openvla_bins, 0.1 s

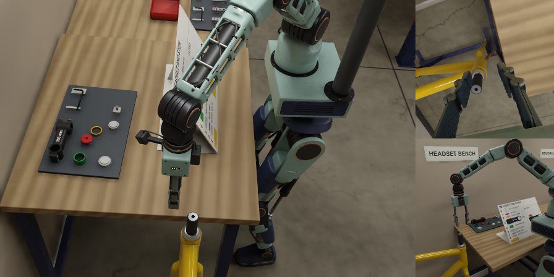R -79 129 1150, -8 66 75, 5 -75 66, 52. Base. Camera 1167, 8 -66 -75

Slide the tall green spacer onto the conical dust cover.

113 121 137 128 128 128 96 128 128 128
